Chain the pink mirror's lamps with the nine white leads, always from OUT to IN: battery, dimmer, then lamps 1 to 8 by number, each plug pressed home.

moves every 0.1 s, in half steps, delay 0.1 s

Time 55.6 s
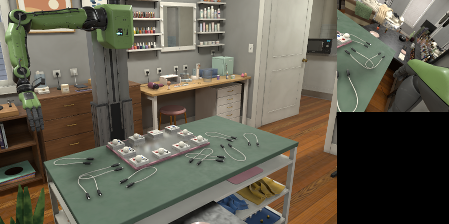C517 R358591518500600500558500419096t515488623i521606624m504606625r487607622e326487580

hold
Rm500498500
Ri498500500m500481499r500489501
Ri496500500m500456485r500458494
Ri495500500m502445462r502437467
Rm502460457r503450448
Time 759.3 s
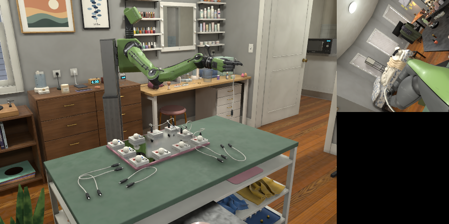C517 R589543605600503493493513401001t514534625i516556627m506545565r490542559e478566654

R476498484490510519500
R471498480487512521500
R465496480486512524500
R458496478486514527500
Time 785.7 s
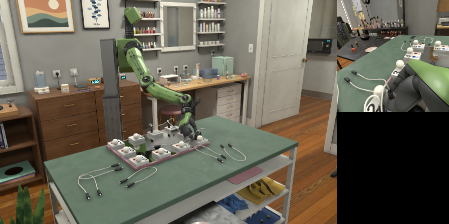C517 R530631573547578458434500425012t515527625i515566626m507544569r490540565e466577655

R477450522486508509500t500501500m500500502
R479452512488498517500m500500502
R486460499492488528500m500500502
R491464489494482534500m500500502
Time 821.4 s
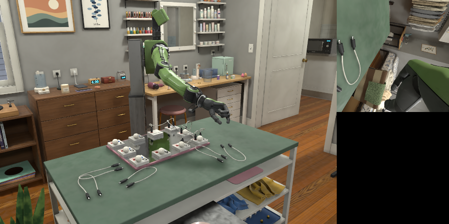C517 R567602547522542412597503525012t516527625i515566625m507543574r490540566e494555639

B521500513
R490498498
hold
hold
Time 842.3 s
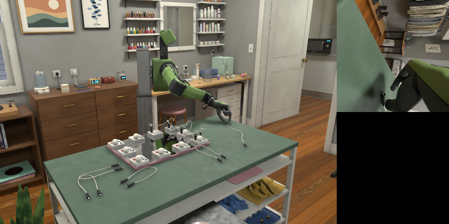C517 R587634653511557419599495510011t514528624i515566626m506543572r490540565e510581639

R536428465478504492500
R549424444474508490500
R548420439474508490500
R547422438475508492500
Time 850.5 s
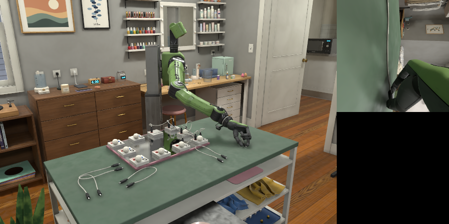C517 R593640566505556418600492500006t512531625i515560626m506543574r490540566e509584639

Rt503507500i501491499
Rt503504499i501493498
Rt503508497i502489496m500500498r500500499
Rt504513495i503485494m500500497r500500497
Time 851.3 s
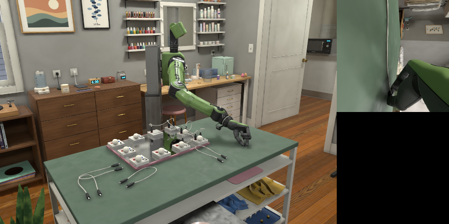C517 R593640566505556418600491500000t513535624i516557626m506544570r490540562e510584639

Rm500500497r500500497
hold
Rm500500497r500501497
hold
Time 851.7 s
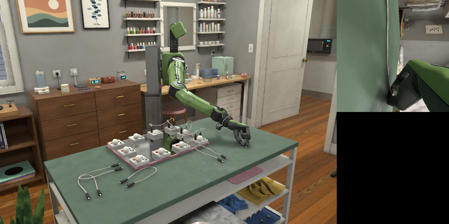C517 R593640566505556418600491500000t513536624i516557626m506544567r490541559e510584639

Rm500500497r500501498
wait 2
R497506500m500501498r500501499
R497498500
R497488500500502503500
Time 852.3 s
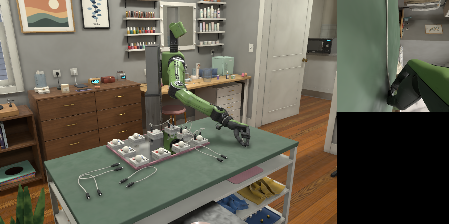C517 R593640566505556418600491500000t513536624i516557626m506544564r490542556e510584639

R497476500
R498466501500502503500t502510497i501488496
R498470501500502503500t502506498i501492497m500500501
R501480502500502503500t502507498m500500502r500500501
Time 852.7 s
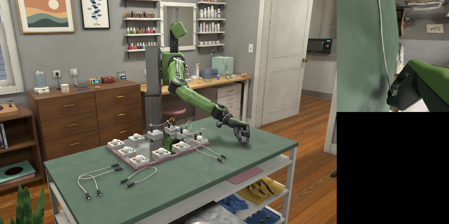C517 R593636565503556417600493499000t513535624i517557626m506545562r490543556e510577637

Rm500500503r500500502
R500496500i500492498
hold
hold
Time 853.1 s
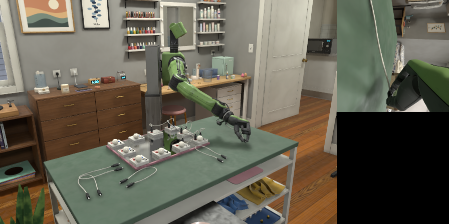C517 R593634565502556417600494498001t514534624i517557626m506545565r490543557e511572636

hold
hold
hold
R498492501e498498501
R500478503e498484501
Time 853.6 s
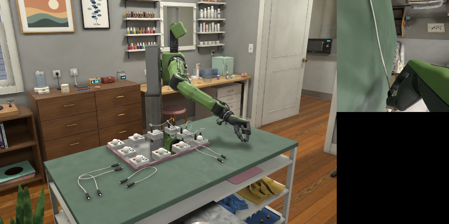C517 R593633565502556417600494498001t514534625i516556626m506545565r490543558e511572636

R501462502e498466501
R501448502e506444498
R500438500e510426497
R498442501e507432496
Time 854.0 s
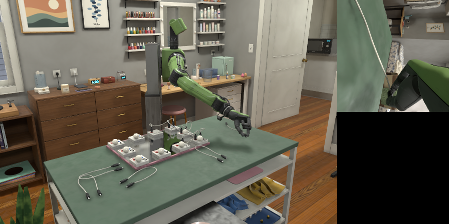C517 R593625565502556417600494498001t514534625i516556626m506545565r490543558e511565636

R498450501e502448499
R497454503t500508498m500499501r500499501e498458501
R498452501499500498500e500454500
R498450501e500452500
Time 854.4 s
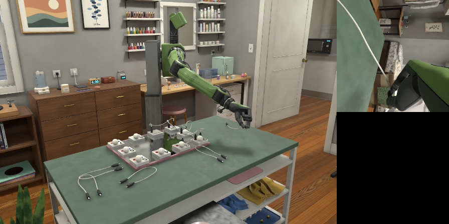C517 R593614565501556417600494498001t513534625i516556626m506544566r490542558e512553636

R498456501e496464501
R498472501e491486505
R498488501e494500502
hold
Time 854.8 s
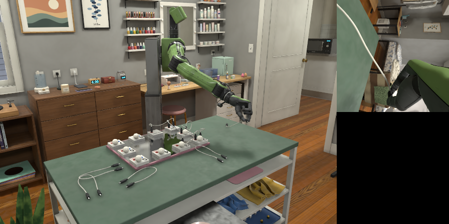C517 R593607566501556417600494498001t513534625i516556626m506544566r490542559e511546636

hold
hold
hold
hold
hold
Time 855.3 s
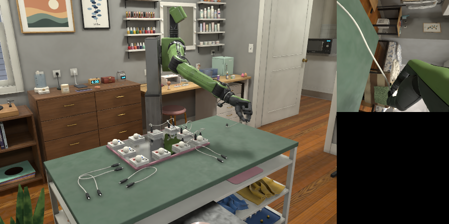C517 R593607565502556417600494498001t513534625i516556626m506544566r490542559e511546636

R501496502498502501500
R504492505495502504500
R505488509491504505500
R506484513489506506500
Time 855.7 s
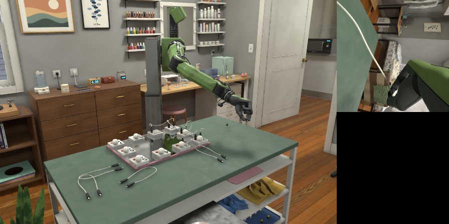C517 R593606566500554416600495497001t513534625i516556626m506544566r490542559e511546636

R507480518488506507500
R507474521485508510500
R505470527481510511500
R505464535479510512500
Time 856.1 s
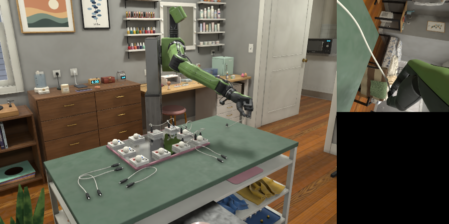C517 R594601569493546411600500492001t513534625i516556626m506544566r490542559e512544636

R503456544477510516500
R501446551477512516500
R499438558477514516500t501509498i502491497
R497434562479512515500t501510497i502490496m500501499r500500499
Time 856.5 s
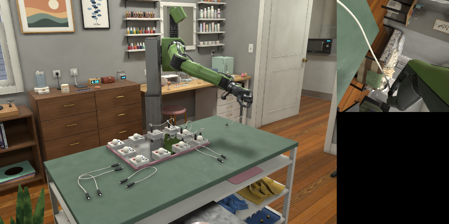C517 R595591578482530406598509483001t513534625i516556626m506544566r490542559e513543636

R495430566479510515500t501511497i502488496m500501498r500501498
R494426568482510515500t502513496m500501498
R495422572485508513500t502514495i502487495m500500498
R493420573486506509500t503515495i503485494
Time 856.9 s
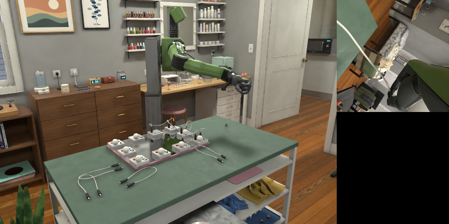C517 R594576592473515405595517475001t512535625i516556626m506545564r490543557e514543636

R493416573488502505500r500500499
R494414575490500503500m500500499
R493414576493498501500i501486495
R492416572495496497500
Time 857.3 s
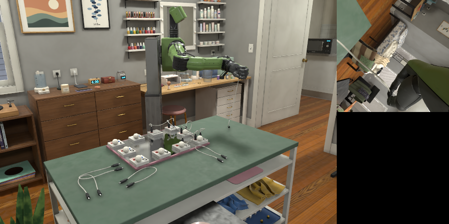C517 R593559608472507404595518473000t512535624i518555626m506545563r490543556e515544636

R492418566495494491500
R493422558497492487500
R493430545499494483500
R494438534501496479500
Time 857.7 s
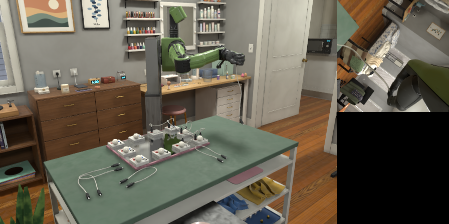C517 R592542621477507403597511478000t512535624i518556626m506545563r490543556e518546637

R498446520504498476500
R503454510507500474500t504511497i500489496
R506462498510502471500t504507498i499493497
R508470488511504470500m500500502r500500501
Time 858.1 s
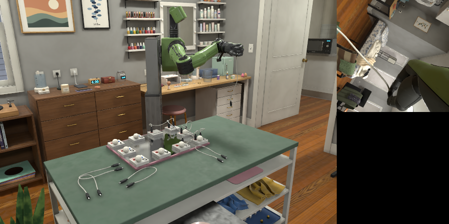C517 R592532624481514403598494480001t513535624i517556626m506545563r490543556e522548637

R511478475513508469500i501492498r500500502
R513484466516510466500
R515488459516512466500
R514492457517512468500
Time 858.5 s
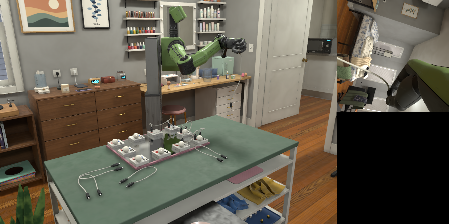C517 R594529619480529406593475472001t515534624i516557627m506545565r490543558e524549638

R511494457517514468500t500508498m500499501r500499501
R508494460517514468500
R504494461517514468500
R502496462517516468500
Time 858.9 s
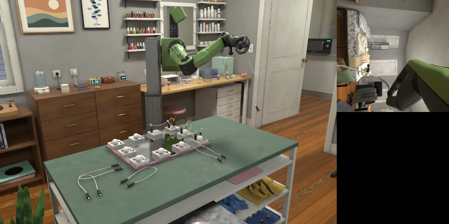C517 R596528610480545413581459459001t514534625i516556627m506544566r490542559e526549638

R501496460517516468500
R501496463517516468500
R499498464517516468500
R498498466517518468500
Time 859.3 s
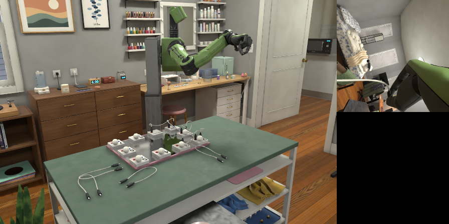C517 R597528603482560422565448445001t514534625i516556627m506544566r490542559e528549638

R496498467516518469500
R494498468514518467500
R494500468514518467500
R494498468516518469500
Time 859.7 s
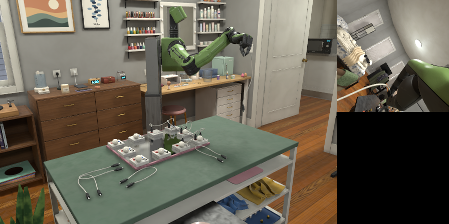C517 R596528596488572432544442431001t514534625i516556627m506544566r490542559e530549639

R496500470516518469500
R495500473516518469500
R495500473514520467500
R494500471514520467500
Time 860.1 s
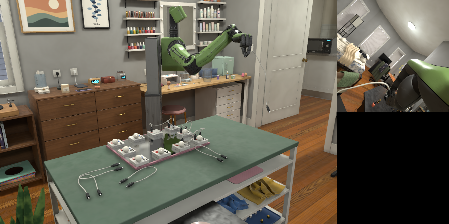C517 R596529590497581442521443420001t514534625i516556627m506544566r490542559e532549639

R494500474513518471500
R495500478512516474500
R497500481509514477500
R497500484509512480500
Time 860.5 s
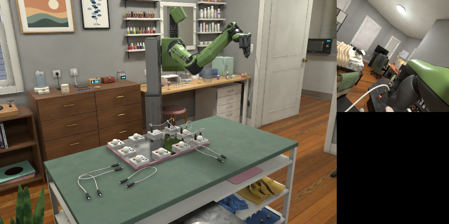C517 R595529585508586449499449414001t514534625i516556627m506544566r490542559e535548640

R497500487507510484500
R497500490505508488500t500508498
R499500493502506490500
R499500496502504493500
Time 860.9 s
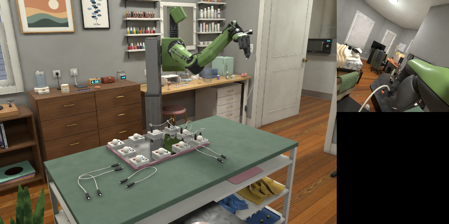C517 R595529583514587453488454412001t513534625i516556626m506544566r490542559e536548640

R500500497502502496500
hold
hold
hold
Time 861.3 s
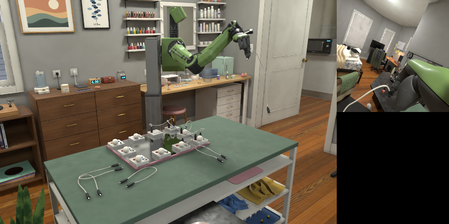C517 R595529582516587453485455412001t512534625i516556626m506544566r490542559e536547640

hold
hold
hold
hold
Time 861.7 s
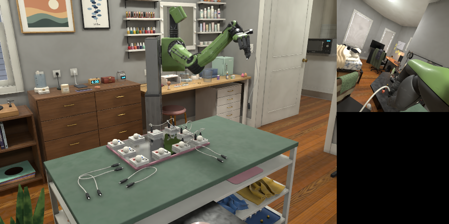C517 R595529582516587453485455412001t512534625i516556626m506544566r490542559e536547640

B499500493
B496500482
B493500467
R492498499 B491500455
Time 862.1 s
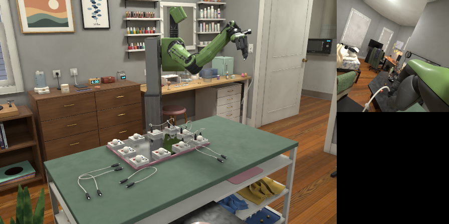C517 R589529579514587453483455412001t512534625i516556626m506544566r490542559e533547639

R490498498 B489501443
B487501435
R497498500502502499500 B485501428
R498496501500502500500 B484501423
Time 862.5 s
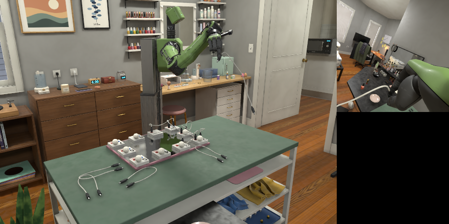C517 R551529567506587451468455416001t512534625i516556626m506544566r490542559e510548636

B484501419
B484501420
B485501422
B485501427
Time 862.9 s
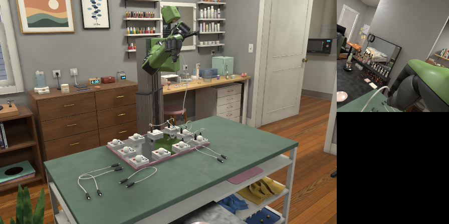C517 R498529560494587451449455426001t512534625i516556626m506544566r490542559e474547637

B487501434
Rt503508498 B489501444
B491501455
R506500501 B493500467
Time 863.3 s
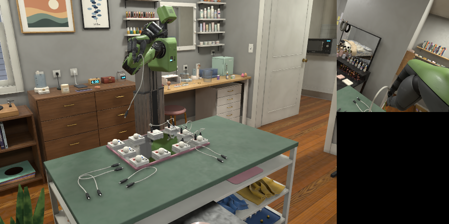C517 R456529564486587453437455436001t513534625i516556626m506544566r490542559e445547644

R506500501 B496500481
R506500501500500500500
R507502499
hold
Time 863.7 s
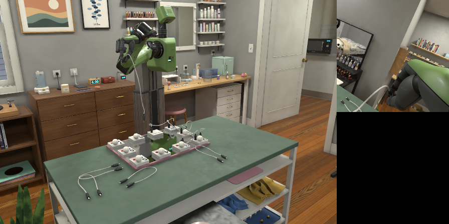C517 R446529566484587453434455439001t513534625i516556626m506544566r490542559e435547648

hold
hold
hold
hold
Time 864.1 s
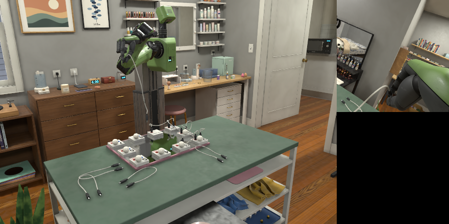C517 R446529566484587453434455439001t513534625i516556626m506544566r490542559e436547648

hold
hold
hold
hold
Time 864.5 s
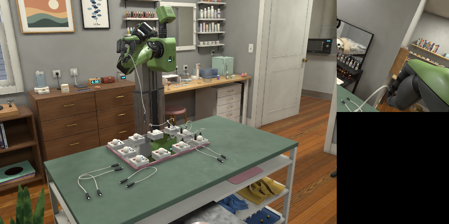C517 R447529566484587453434455439001t513534625i516556626m506544566r490542559e436547648

hold
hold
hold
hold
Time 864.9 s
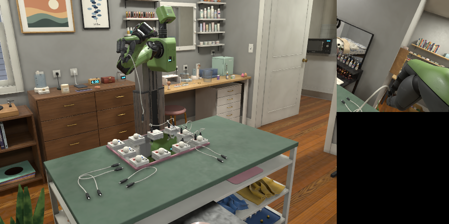C517 R447529566484587453434455439001t513534625i516556626m506544566r490542559e436547648

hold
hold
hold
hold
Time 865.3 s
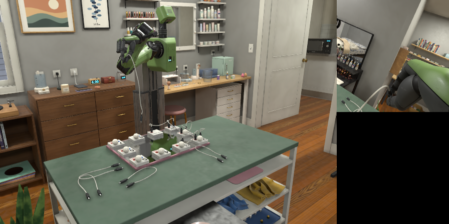C517 R447529566484587453434455439001t513534625i516556626m506544566r490542559e436547648

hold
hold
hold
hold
